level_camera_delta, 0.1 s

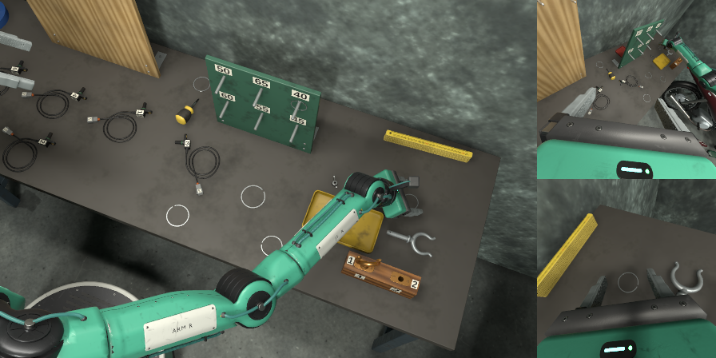R 362 1246 466, 71 69 17, 25 -1 -97, 73. L -505 895 630, 76 64 11, 29 -19 -94, 110. Base. Camera 1289, 0 92 38, 100 0 0

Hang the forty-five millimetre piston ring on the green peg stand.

R504517502500500500486 L500500500500500500500 B500500500
